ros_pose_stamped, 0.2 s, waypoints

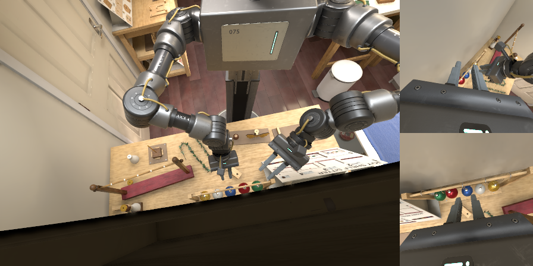R 570 -73 288, 47 13 -87, 28 -96 0, 22. L 574 61 460, 58 -58 -58, -70 -71 0, 26. Base. Camera 700 -60 1104, -36 -16 -92, -9 99 -14
right_pose: {position: {x: 0.5697, y: -0.0731, z: 0.2885}, orientation: {x: -0.958, y: -0.135, z: -0.250, w: 0.035}}
right_gripper: {position: 0.0220}
left_pose: {position: {x: 0.5735, y: 0.0605, z: 0.4598}, orientation: {x: 0.821, y: -0.338, z: 0.425, w: 0.176}}
left_gripper: {position: 0.0256}
base: {forward: 0.0000, left: 0.0000, turn_left: 0.000}

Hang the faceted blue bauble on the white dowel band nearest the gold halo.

right_pose: {position: {x: 0.5809, y: -0.0628, z: 0.2662}, orientation: {x: -0.959, y: -0.126, z: -0.254, w: 0.032}}
left_pose: {position: {x: 0.5734, y: 0.0581, z: 0.4597}, orientation: {x: 0.821, y: -0.339, z: 0.424, w: 0.175}}
base: {forward: 0.0000, left: 0.0000, turn_left: -0.001}
